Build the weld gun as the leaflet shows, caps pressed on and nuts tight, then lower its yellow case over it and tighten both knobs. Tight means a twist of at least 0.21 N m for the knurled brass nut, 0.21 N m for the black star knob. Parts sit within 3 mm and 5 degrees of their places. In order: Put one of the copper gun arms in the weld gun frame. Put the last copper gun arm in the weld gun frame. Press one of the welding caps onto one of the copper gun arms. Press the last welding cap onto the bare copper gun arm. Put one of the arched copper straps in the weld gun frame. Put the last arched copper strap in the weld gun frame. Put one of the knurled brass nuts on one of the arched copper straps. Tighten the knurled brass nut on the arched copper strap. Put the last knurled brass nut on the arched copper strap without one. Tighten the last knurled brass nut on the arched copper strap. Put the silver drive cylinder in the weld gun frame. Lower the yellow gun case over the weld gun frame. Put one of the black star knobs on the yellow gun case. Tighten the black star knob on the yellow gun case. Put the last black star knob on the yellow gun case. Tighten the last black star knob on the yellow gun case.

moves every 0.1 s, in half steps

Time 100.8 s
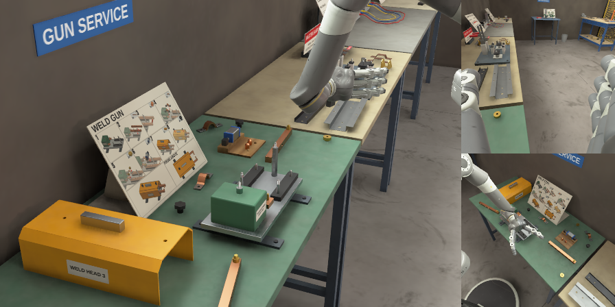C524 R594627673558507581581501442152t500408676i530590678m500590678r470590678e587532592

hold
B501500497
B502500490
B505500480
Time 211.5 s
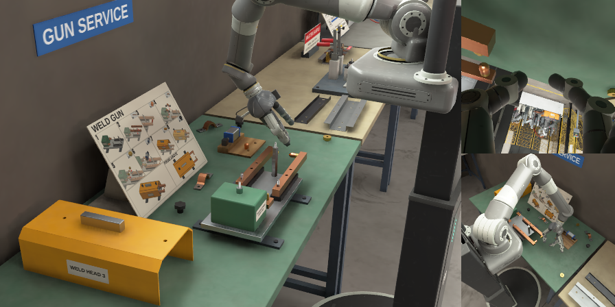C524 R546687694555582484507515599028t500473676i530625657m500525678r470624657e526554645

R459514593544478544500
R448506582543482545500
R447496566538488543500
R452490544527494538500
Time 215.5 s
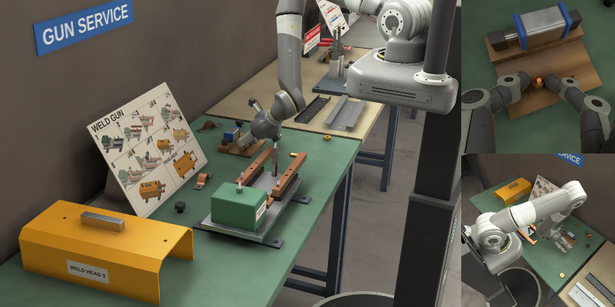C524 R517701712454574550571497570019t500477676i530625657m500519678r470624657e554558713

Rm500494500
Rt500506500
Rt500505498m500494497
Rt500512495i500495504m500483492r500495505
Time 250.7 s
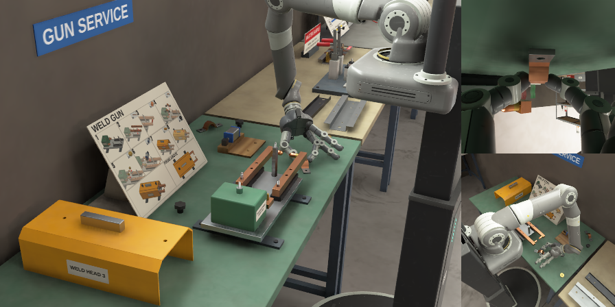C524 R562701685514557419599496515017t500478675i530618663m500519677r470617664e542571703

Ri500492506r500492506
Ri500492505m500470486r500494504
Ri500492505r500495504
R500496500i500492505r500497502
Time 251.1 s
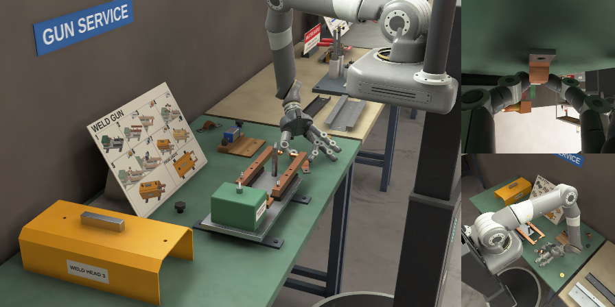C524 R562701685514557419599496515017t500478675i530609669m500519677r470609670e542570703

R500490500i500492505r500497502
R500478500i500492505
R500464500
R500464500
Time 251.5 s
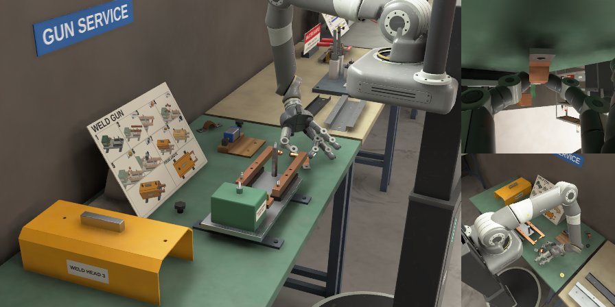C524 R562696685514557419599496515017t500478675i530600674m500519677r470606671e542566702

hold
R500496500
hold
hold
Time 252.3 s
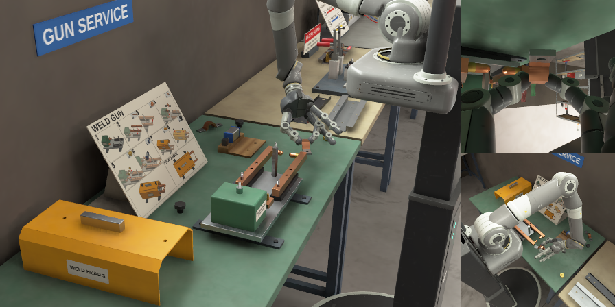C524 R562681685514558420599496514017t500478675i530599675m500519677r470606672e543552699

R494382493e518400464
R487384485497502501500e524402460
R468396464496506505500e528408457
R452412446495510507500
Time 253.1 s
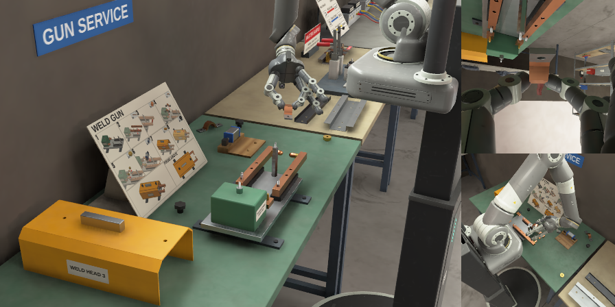C524 R545646666500557418600503502017t500478675i530599675m500519677r470606672e552517680

R440510399496520505500
R444514394497520503500e486498463
R454520392497520501500e482504461
R463526390498520499500e480510465
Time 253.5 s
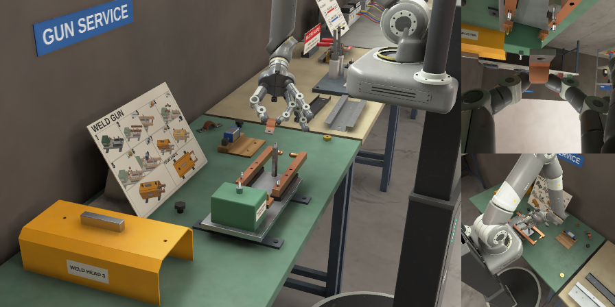C524 R531649639485554417599505486017t500478675i530599675m500519677r470606672e549517672

R476532387499520497500e475516467
R488540388498520495500e468522464
R503548394500518491500
R514552404502516490500
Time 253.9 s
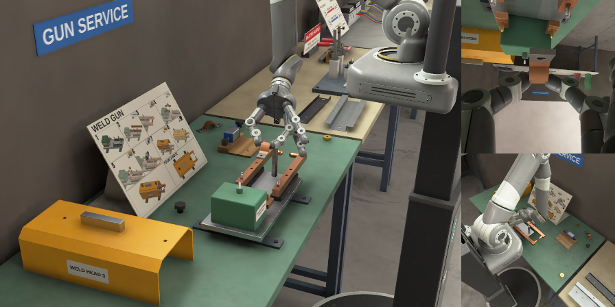C524 R528658615476554419596500472017t500478675i530599675m500519677r470606672e543522664

R522554425504514491500
R523556447503510493500
R515552472502504495500
R506544492
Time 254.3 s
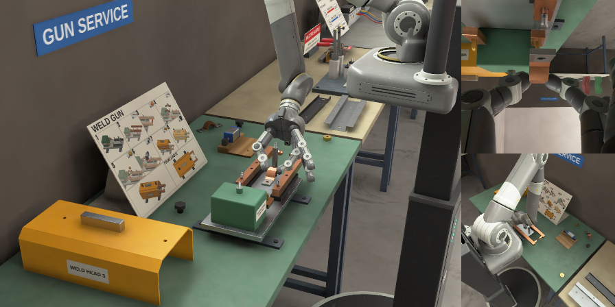C524 R531670602474557422594496466017t500478675i530599675m500519677r470606672e535532659

R503524499
hold
R500500500500502500500
hold
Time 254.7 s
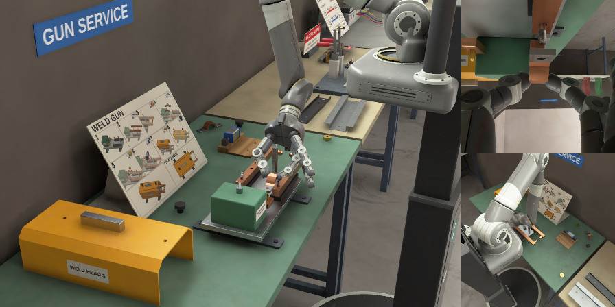C524 R532673602474557422594496465017t500478675i530599675m500519677r470606672e533536660

hold
R504506500
R504512500499500502500
R502512501
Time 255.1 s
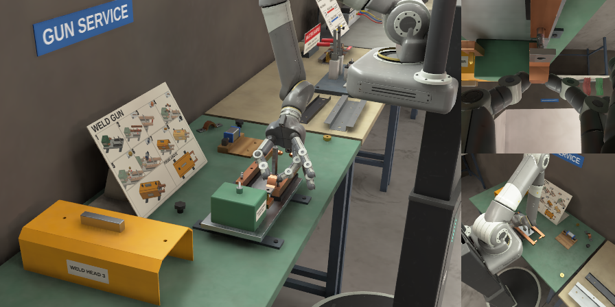C524 R532674602473557422594496465017t500478675i530599675m500519677r470606672e533538660

R499508502
R500508500
R500510500
R500510500
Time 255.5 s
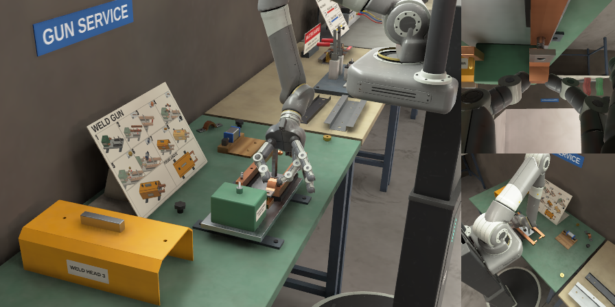C524 R532677602473557422594496465017t500478675i530599675m500519677r470606672e531541661

R499510502
R502510501
R502510501
R500510500
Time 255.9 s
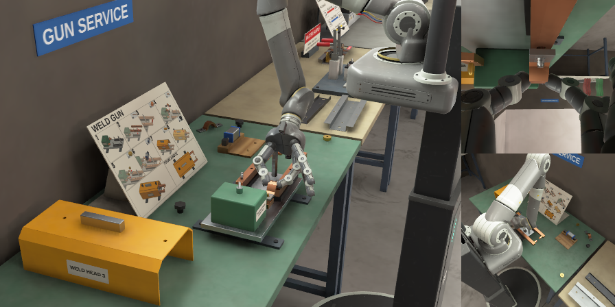C524 R532679602473557422594496465017t500478675i530599675m500519677r470606672e530543661

R500510500
hold
R502502501
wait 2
R500502500t500514495m500477491
Rt500505498m500492497
Rt500499500m500501500
Rt500498500m500502500
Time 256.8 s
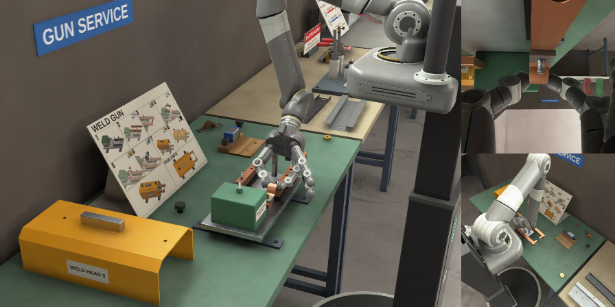C524 R532680602473556422594496465020t500477675i530599675m500521678r470606672e530545661

Rt500497500m500503500
Rt500496500m500503500
hold
Ri500506497m500503500r500504497
Rt500498500i500514491m500503500r500510493
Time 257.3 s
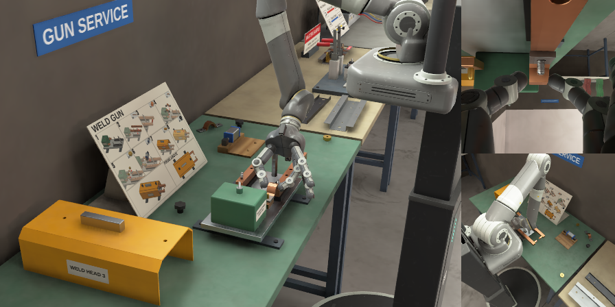C524 R532681602473557422594496465028t500473675i530600675m500524678r470606671e530545661

Ri500518488r500514489
Rt500498501i500515489
Ri500512490r500510492
Ri500508493
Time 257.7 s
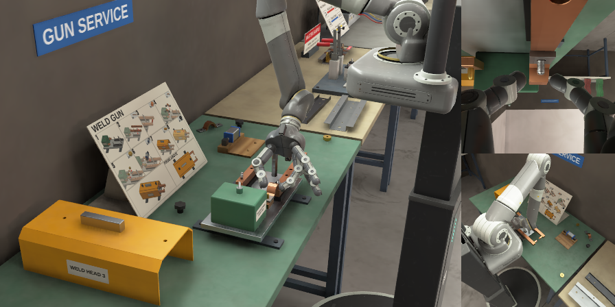C524 R532681602473557422594496465032t500471676i530618662m500526678r470620661e530545661

Ri500506495r500504496
hold
R500494500r500501499
R500468500r500505496
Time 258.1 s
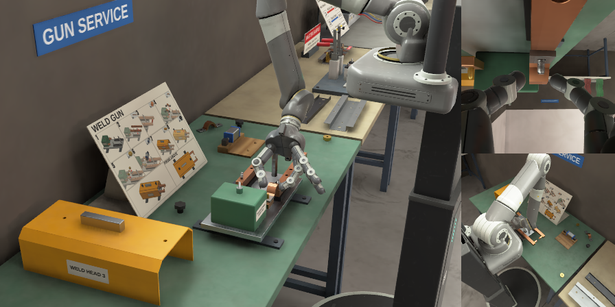C524 R532680602473557422594496465032t500471676i530624657m500526678r470620661e530544661

R497438501r500505496e527432488
R479416502
R458408501
R435416498498498499500
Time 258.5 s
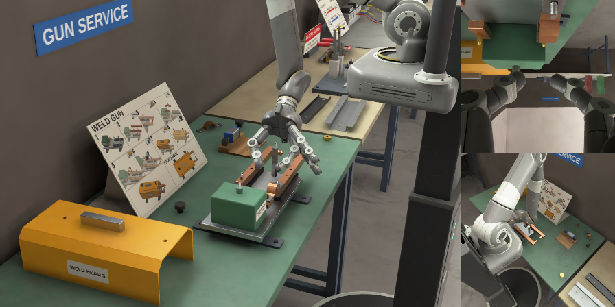C524 R527663602473557422593496465032t500471676i530624657m500526678r470624658e539525658

R425424491
R446418478
R478410466
R497416466
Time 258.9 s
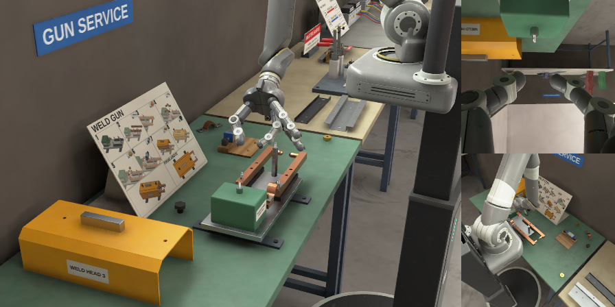C524 R516645598474557422594495465032t500471676i530624657m500526678r470623658e553508654

R503432473
R502464486
R500490496
hold
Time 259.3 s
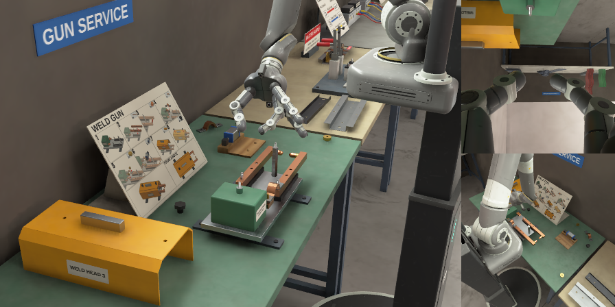C524 R517635594474557422594496465032t500471676i530624657m500526678r470623658e561501651

R499500502
hold
R499508502e499508493
R500520500e499520493
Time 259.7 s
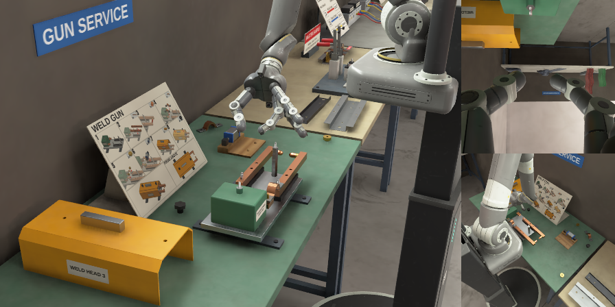C524 R516636594474556422594496465032t500471676i530624657m500526678r470623658e561502651

R501532498e501532498
R500544500e497542501
R500552500e491550500
R500550500e493548501
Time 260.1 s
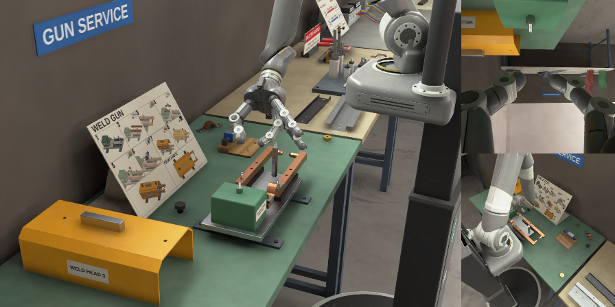C524 R516646594474556422594496465032t500471676i530624657m500526678r470623658e559511651

R500542500e500542500
R502540501e500540500
R502538501e503538499
R500540500e503540499
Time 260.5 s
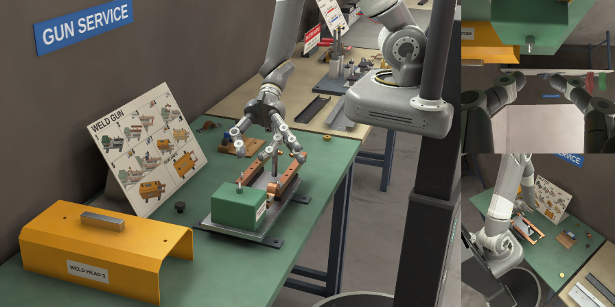C524 R516655594474556422594496465032t500471676i530624657m500526678r470623658e559521651

R500542500e502540501
R500542500e500542500
R500540500e501540498
R500538500e503538499
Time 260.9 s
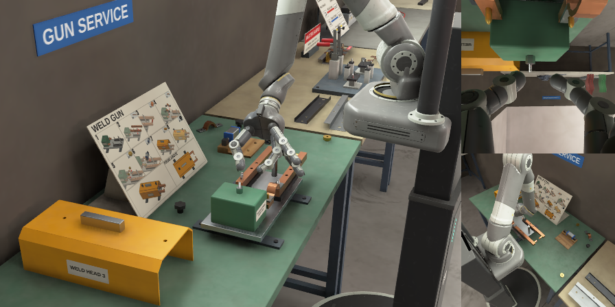C524 R516665594474556422594496465032t500471676i530624657m500526678r470623658e559530650

R500532500e509534500
R502520501e512522499
Re507508499
R500500500
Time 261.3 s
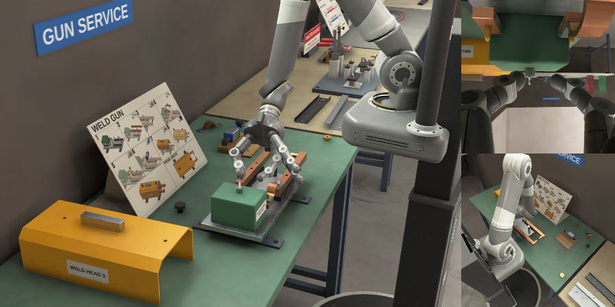C524 R517669594474556422594496465032t500471676i530624657m500526678r470623658e561535650

hold
hold
hold
R490484528504502500500t500497500m500504501
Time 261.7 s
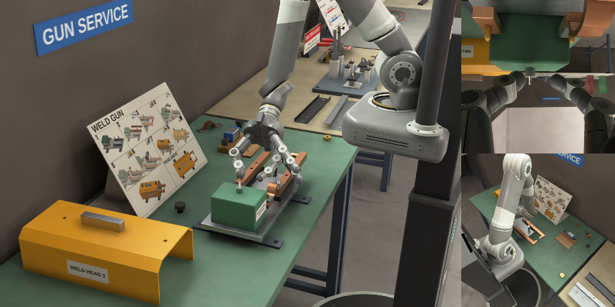C524 R516669594474556422594496465032t500471676i530624657m500526678r470623658e561535650

R476470559508506497500
R459464583511506496500m500503500
R444464598511506494500
R441468605511508494500
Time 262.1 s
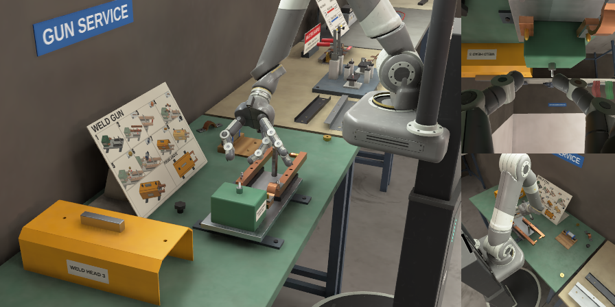C524 R510663608472561426592496462038t500468676i530624657m500530678r470623658e569530653

R449470611513508495500
R472472617514508493500
R494472622517510492500
R507476623517512490500
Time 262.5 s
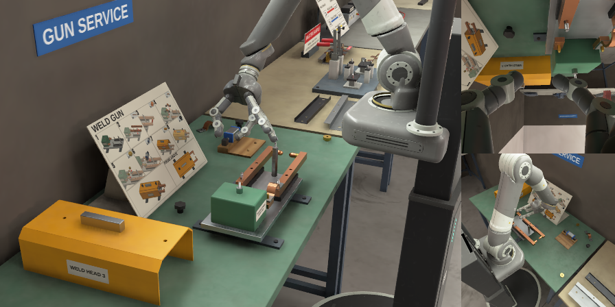C524 R501656637471571436589495454039t500468676i530624657m500530678r470623658e575527657

R511480623517512490500
R505490622517510490500
R491494625517510490500
R478502624516510489500
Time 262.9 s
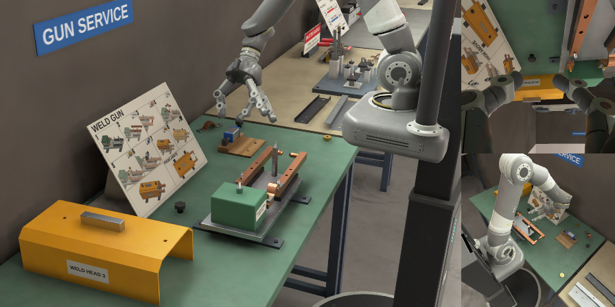C524 R503653661471579447585495447039t500468676i530624657m500530678r470623658e577526660

R474506624516510489500
R474512622516510489500
R474518622516510489500
R473524621516510489500
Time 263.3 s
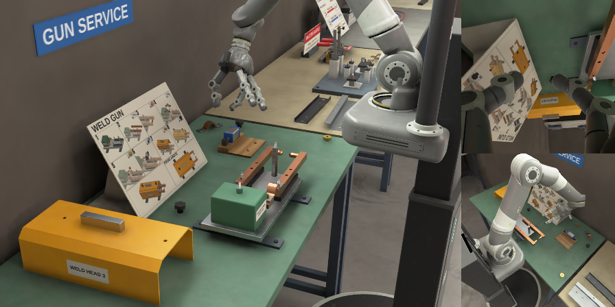C524 R498655689475587458580495441039t500468676i530624657m500530678r470623658e568532667

R473530619516510489500
R474534618514510489500
R472538617513512490500
R472542617513510490500
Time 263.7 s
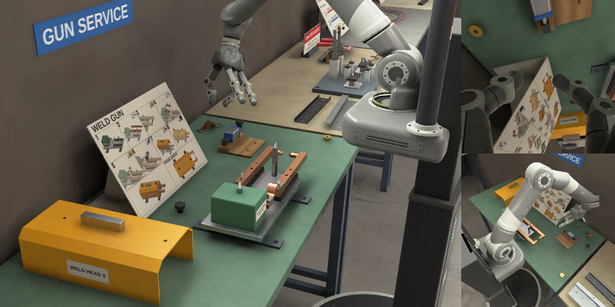C524 R491662720481593470574494433039t500468676i530624657m500530678r470623658e557544676

R473546615513510490500
R474552613513510490500
R476556610513510490500
R475558607513510490500
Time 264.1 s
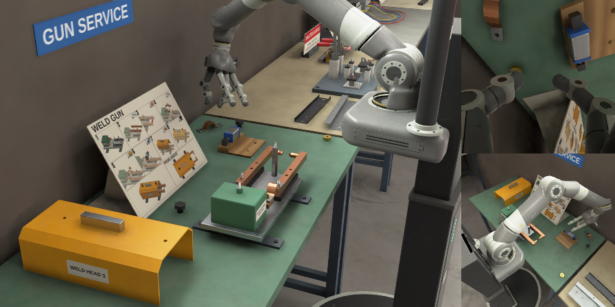C524 R486673745488597479569493428039t500468676i530624657m500530678r470623658e547563688

R475560601513508490500
R480564579510506493500
R485566554508504497500
R490562528
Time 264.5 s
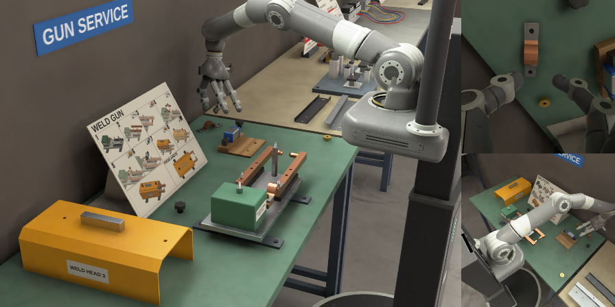C524 R483687764493599486565493424039t500468676i530624657m500530678r470623658e544585699

R495550507502502501500
R496528498
hold
hold
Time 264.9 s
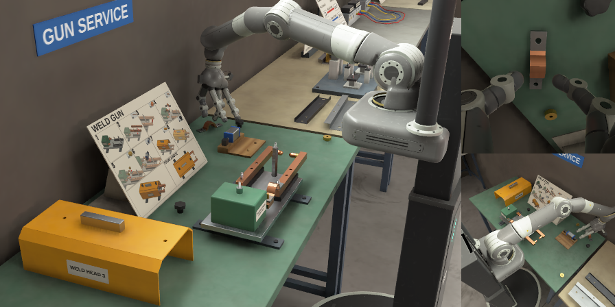C524 R482693765493599486564494424039t500468676i530624657m500530678r470623658e543591701

hold
hold
hold
R498502499
hold
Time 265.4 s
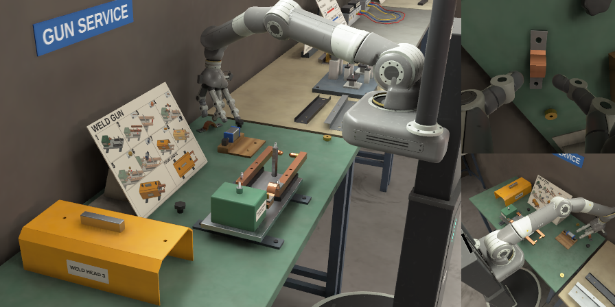C524 R482694764493599486564494424039t500468676i530624657m500530678r470623658e543591700

hold
hold
R501516498
R502530496
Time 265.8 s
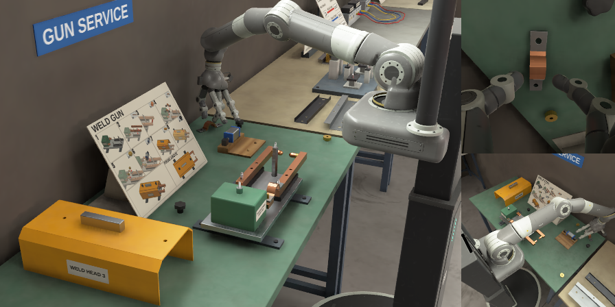C524 R482696764493599486564494424039t500468676i530624657m500530678r470623658e543591700

R502530496
R503520499
hold
R500502500
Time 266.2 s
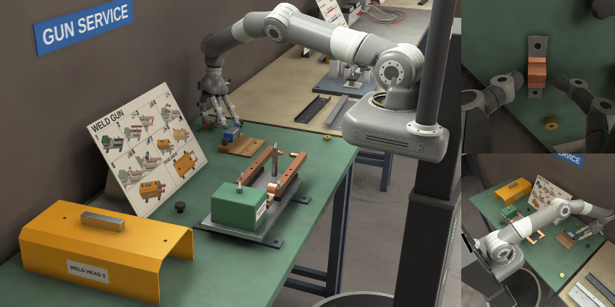C524 R482700764493599486564494424039t500468676i530624657m500530678r470623658e542594701

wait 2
Rt500505500m500496500
Rt500513500m500489500
Rm500489500
Rt500502500m500499500
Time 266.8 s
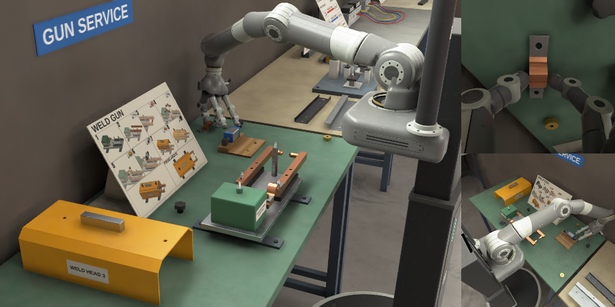C524 R482700764493599486564494424023t500476676i530624657m500522678r470623658e542594701

Rt500504498i500498502m500493498r500499500
Rt500511495i500493506m500482492r500497503
Rt500522491m500469486r500493505
Ri500492506r500493506
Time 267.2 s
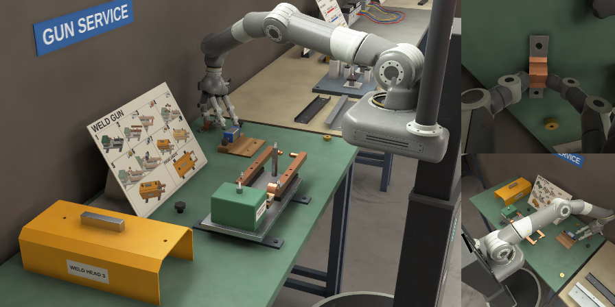C524 R482700764493599486564494424018t500478675i530618662m500519677r470617663e542594701

Ri500492506r500492506
Ri500492506r500492505
Ri500492505r500492505
Ri500492505r500493505
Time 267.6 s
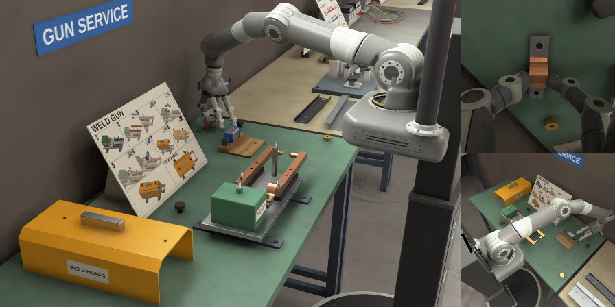C524 R482700764493599486564494424017t500479675i530609669m500519677r470608670e542594701

R500496500i500492505r500492505
R500490500i500492505r500494503
R500484500i500493504r500499500
R500470500i500496502r500499500
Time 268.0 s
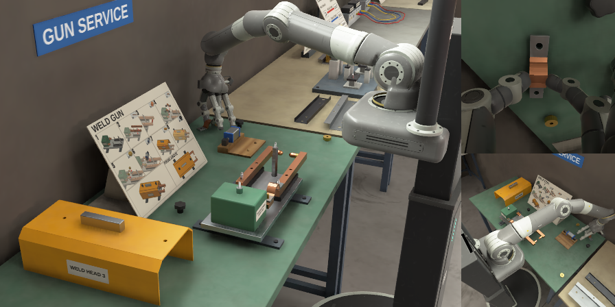C524 R482698764493599486564494424017t500479675i530601674m500519677r470601674e542593700

R500460500r500496502
R500470500i500498501
hold
hold
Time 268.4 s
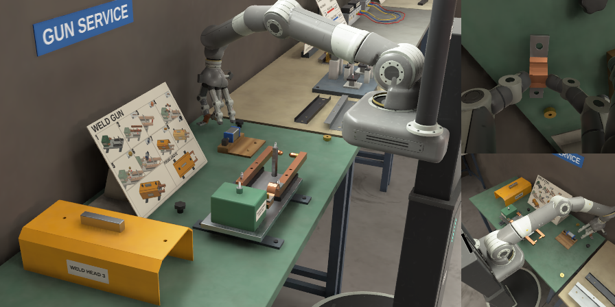C524 R482693764493599487564494424017t500479675i530598675m500519677r470598675e543589700

Rr500498501
R502492496
R504466486500498500500
R505442469
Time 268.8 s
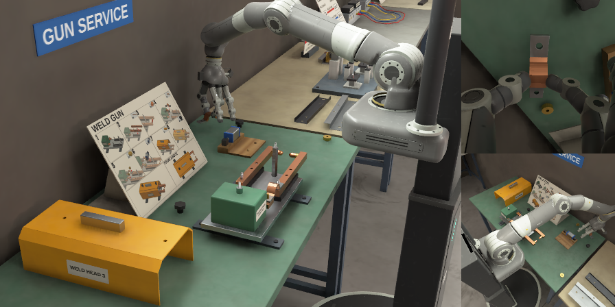C524 R482688762493599486565494424017t500479675i530598676m500519677r470597676e543586698

R510436437502494501500
R514444408500490500500
R518450390501490498500
R519454382499490497500
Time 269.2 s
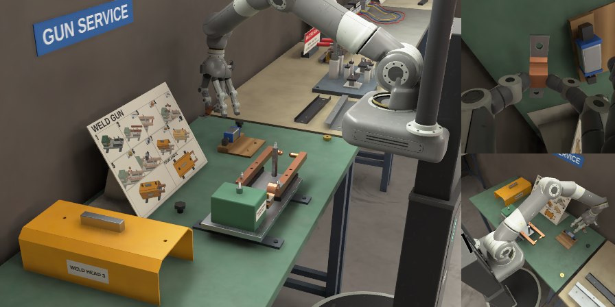C524 R485676741493599487570496428017t500479675i530598676m500519677r470597676e543566682

R522456376499490497500
R522458376499490497500e530420422
R521462374498488499500e537428427
R521466374498488499500e539438427
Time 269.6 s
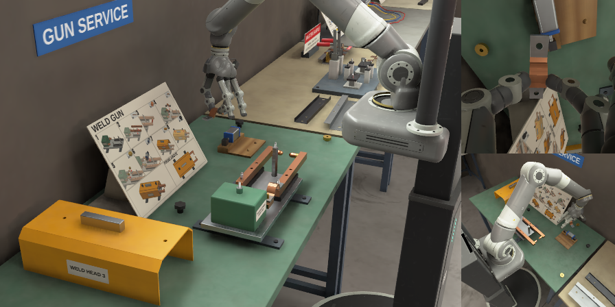C524 R490668714494599487575496434017t500479675i530598676m500519677r470597676e549548664

R521470374499488497500
R519474373499488497500
R522478372498488499500
R522482372498488499500
